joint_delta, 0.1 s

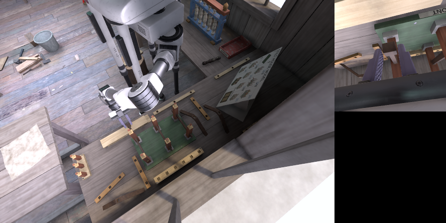R joints 53 109 120 124 102 94 16, 276 -398 111, 64 -12 -76, 18 98 1, 28. Torso joints 667. Base. Camera 713 -411 956, -35 26 -90, 68 73 -6

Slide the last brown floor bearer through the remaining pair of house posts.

R500500500500500500500500
